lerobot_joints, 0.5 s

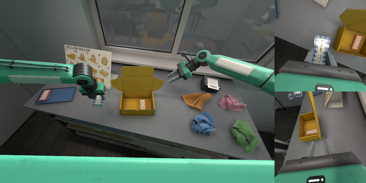R joints 81 52 -90 89 126 -59 -66, 633 -202 211, -1 70 -71, 100 -1 -2, 40. L joints 105 52 -117 127 78 -70 78, 486 228 190, 17 1 -99, 5 -100 0, 42. Torso joints 712. Base. Head 1 50. Camera 132 1 678, 64 1 -77, 2 -100 0
{"right_j1.pos": 81.1, "right_j2.pos": 52.4, "right_j3.pos": -90.5, "right_j4.pos": 89.3, "right_j5.pos": 125.7, "right_j6.pos": -59.2, "right_j7.pos": -65.9, "right_grip.pos": 36, "left_j1.pos": 105.1, "left_j2.pos": 52.4, "left_j3.pos": -117.3, "left_j4.pos": 126.6, "left_j5.pos": 78.4, "left_j6.pos": -70.0, "left_j7.pos": 78.5, "left_grip.pos": 38, "t1.pos": 711.5, "forward.pos": 0.0, "left.pos": 0.0, "turn_left.pos": 0.0, "pan.pos": 1.0, "tilt.pos": 50.1}

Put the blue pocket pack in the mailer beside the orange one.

{"right_j1.pos": 81.1, "right_j2.pos": 52.4, "right_j3.pos": -90.5, "right_j4.pos": 89.4, "right_j5.pos": 125.7, "right_j6.pos": -59.1, "right_j7.pos": -65.9, "right_grip.pos": 36, "left_j1.pos": 98.3, "left_j2.pos": 31.5, "left_j3.pos": -114.2, "left_j4.pos": 114.9, "left_j5.pos": 77.9, "left_j6.pos": -67.5, "left_j7.pos": 87.7, "left_grip.pos": 37, "t1.pos": 712.0, "forward.pos": 0.0, "left.pos": 0.0, "turn_left.pos": 0.0, "pan.pos": 1.0, "tilt.pos": 50.1}
